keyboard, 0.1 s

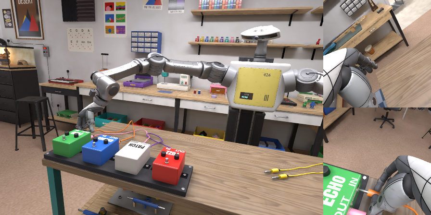R -316 342 746, 6 92 -40, -89 23 40, 0, tips 18 40 123, 20 63 124, 7 49 67, -11 47 60. L 768 95 508, 0 100 0, 32 0 95, 104, tips 9 10 133, 25 -112 135, 6 -113 135, -11 -113 131. Base. Camera 382, 1 26 96, 100 -5 0

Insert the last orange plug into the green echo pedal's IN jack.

R> a1 s2 thumb 1 1 -1 index 0 -1 -1
